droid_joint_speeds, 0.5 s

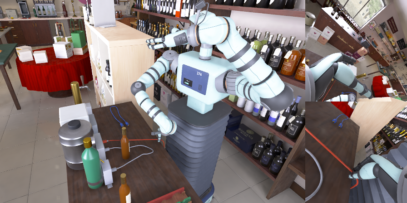R joints 72 11 -99 89 -133 119 1, 280 -46 32, 9 -4 -100, -55 -83 -2, 0, tips 16 34 106, 19 41 105, 4 37 105. L joints 89 71 -34 99 138 -66 123, 429 92 697, -17 -99 -4, -90 14 42, 81, tips 13 10 103, 18 -89 104, 3 -89 105. Torso joints 371. Base. Camera 880 605 822, -55 -67 -50, -78 63 2

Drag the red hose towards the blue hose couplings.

[0.07, 0.15, 0.09, 0.49, -0.03, 0.04, 0.17, 1.00, -0.002, -0.002, 0.001, 0.000, 0.000, 0.000, 0.000, 0.000, 0.000, 0.00, 0.00, 0.00, 0.00, 0.00, 0.00, 0.00, 0.00, 0.000, 0.000, 0.000, 0.000, 0.000, 0.000, 0.000, 0.000, 0.000, 0.001, 0.000, 0.000, 0.000]
